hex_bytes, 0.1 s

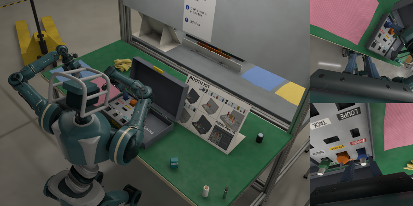R -186 1196 1505, 30 91 28, -67 -1 74, 41. L -449 1101 1498, 42 88 -22, 78 -47 -40, 30. Base. Camera 2094, 1 65 76, 100 -1 0

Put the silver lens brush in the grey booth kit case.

7D977679E800800800A05800800800800800800B9C800800800
